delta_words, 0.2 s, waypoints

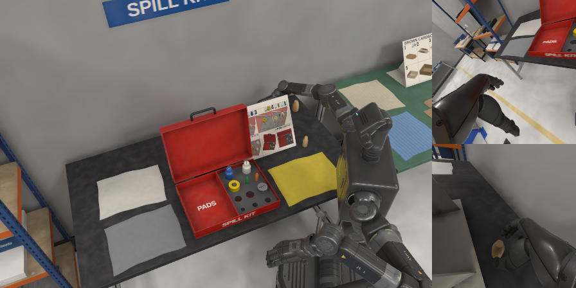R 202 1421 1620, -19 90 -40, -90 1 43, 52, tips 15 13 125, 24 80 126, 6 80 125, -10 40 66, -21 39 60. L 184 1147 564, 0 100 0, 98 0 -19, 96, tips 15 12 123, 21 -106 124, 4 -106 125, -13 -107 122, -28 -104 102. Base. Camera 1484, -4 71 70, 100 5 0

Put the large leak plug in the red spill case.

R left 3 down 13 near 5 tipaway 0 open 1t500500500i500501500r500501499l500499500 L right 0 tipaway 0 B500500500
